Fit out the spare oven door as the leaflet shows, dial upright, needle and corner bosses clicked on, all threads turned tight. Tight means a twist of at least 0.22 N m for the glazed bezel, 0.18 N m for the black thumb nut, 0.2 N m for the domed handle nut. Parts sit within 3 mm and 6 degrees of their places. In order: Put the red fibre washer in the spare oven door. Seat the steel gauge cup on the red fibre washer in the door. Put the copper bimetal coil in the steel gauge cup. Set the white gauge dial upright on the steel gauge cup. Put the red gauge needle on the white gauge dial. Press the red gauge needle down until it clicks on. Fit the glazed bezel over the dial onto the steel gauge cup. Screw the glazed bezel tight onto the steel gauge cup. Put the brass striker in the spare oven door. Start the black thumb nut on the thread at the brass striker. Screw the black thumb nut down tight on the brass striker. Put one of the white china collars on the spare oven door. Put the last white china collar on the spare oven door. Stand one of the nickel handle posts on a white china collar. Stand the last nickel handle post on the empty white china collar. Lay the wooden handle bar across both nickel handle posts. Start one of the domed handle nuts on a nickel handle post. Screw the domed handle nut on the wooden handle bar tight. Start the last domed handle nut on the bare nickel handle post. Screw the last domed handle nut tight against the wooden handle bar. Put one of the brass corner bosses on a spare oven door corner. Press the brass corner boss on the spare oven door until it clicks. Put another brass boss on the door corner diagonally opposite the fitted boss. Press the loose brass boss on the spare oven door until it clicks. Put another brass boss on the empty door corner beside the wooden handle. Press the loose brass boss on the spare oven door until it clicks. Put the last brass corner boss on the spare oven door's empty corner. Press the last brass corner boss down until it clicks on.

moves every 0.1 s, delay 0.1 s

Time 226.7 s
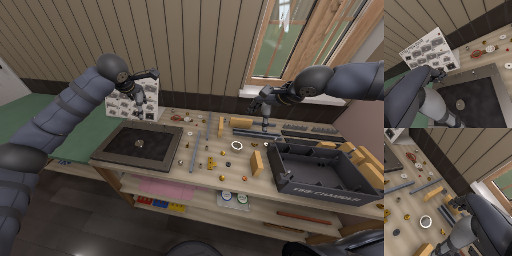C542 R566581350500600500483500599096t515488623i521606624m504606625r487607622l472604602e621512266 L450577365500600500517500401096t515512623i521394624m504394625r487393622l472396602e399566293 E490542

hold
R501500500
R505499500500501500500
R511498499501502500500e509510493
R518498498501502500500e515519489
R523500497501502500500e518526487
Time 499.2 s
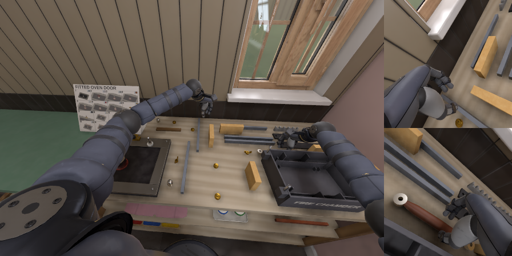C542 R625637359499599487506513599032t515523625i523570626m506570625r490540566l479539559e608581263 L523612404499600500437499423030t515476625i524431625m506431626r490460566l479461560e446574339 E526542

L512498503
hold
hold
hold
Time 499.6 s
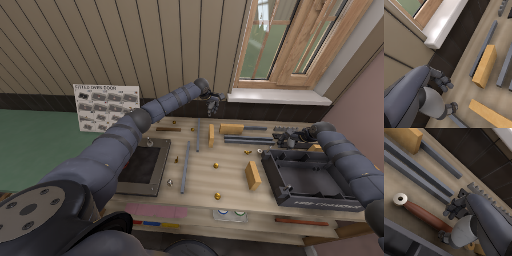C542 R625637359499599487506513599032t515523625i523570626m506570625r490540566l479539559e608581263 L532612406500600500436500423030t515476625i524431625m506431626r490460566l479461560e453573339 E526542

hold
L500501499
hold
hold
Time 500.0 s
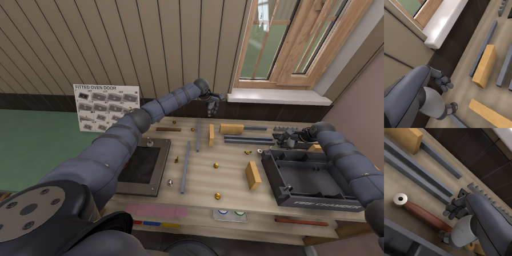C542 R625637359499599487506513599032t515523625i523570626m506570625r490540566l479539559e608581263 L532612406500600500436500423030t515476625i524431625m506431626r490460566l479461560e453574339 E526542

hold
R499509500500502500500
R499518499500503500500
R500521499
R500517500
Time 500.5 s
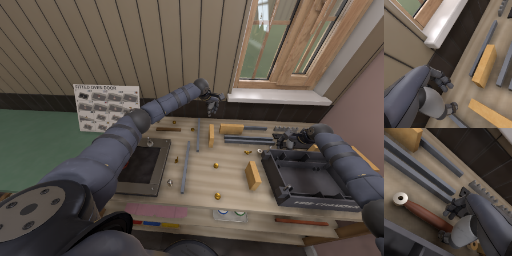C542 R625641358499599487509513599032t515523625i523570626m506570625r490540566l479539559e608583264 L532612406500600500436500423030t515476625i524431625m506431626r490460566l479461560e453574339 E526542

R500510500
hold
R500502499
hold
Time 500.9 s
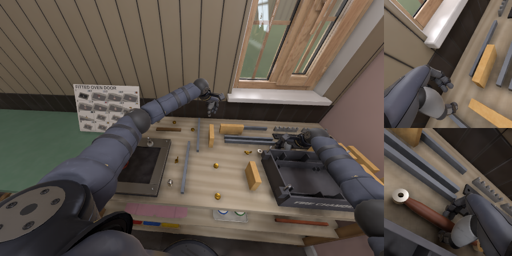C542 R625645359499599487509513599031t515523625i523570625m506570625r490540566l479539559e606585264 L532612406500600500436500423030t515476625i524431625m506431626r490460566l479461560e453574339 E526542

Rt500505500i500496500m500497501
Rt500506500i500495500m500496501
Rt500506500i500495500m500495500
Rt500500499i500494500m500494500
Rt500499500i500499500m500494500
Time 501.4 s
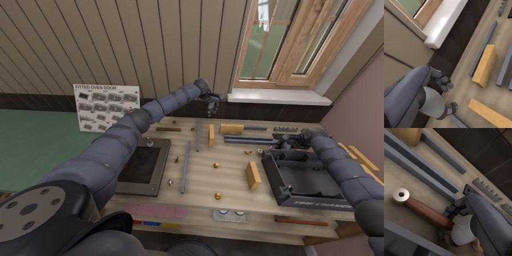C542 R625645359499599487509513599023t515528625i523566626m506566626r490540566l479539559e606585264 L532612406500600500436500423030t515476625i524431625m506431626r490460566l479461560e453574339 E526542

Rt500506499i500498499m500498499
Rt501513497i500497498m500499498r500501498l500501498
Rt501517496i499495499m500497498r500500497l501500497
Rt501514497i499494499m500495498r500500497l501501497
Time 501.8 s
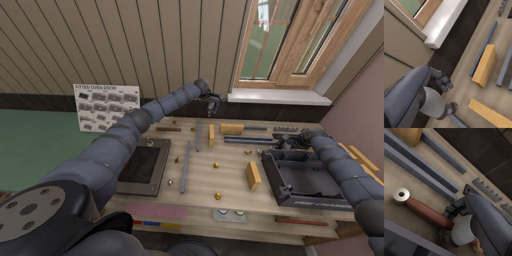C542 R625646359499599487509513599022t515527625i524564625m506564626r490540566l479539559e606585264 L532612406500600500436500423030t515476625i524431625m506431626r490460566l479461560e453574339 E526542

Rt501512497m500494498r500500497l501501498
R500500499i499493498r500500497l500500498
R500491499r500500497l500500498
R501478500
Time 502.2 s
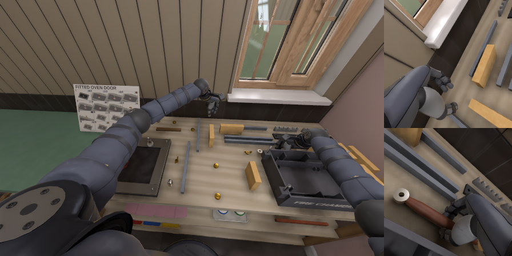C542 R625645359499599487509513599020t515530624i523565626m506565625r490540562l479540556e606585264 L532612406500600500436500423030t515476625i524431625m506431626r490460566l479461560e453574339 E526542

R501461501r500501497l500501498
R499451501
R499447500e512476498
R500447500r500501498l500501498
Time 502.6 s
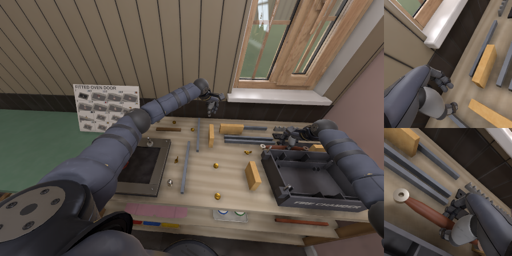C542 R625632358499599487509513599020t515529624i523565625m507565625r490541558l478541553e610580263 L532612406500600500436500423030t515476625i524431625m506431626r490460566l479461560e453574339 E526542

R501446500
R500447500
R499450500r499501499
R499457500
